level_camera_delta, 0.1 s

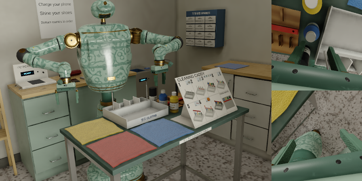R -455 496 1548, 2 99 -16, -100 1 -9, 110. L 138 425 1638, 0 100 -1, -80 -1 -60, 55. Base. Camera 610, -1 27 96, 100 5 0

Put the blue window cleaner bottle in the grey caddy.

R500500500 L517518510501500500500 B500500500
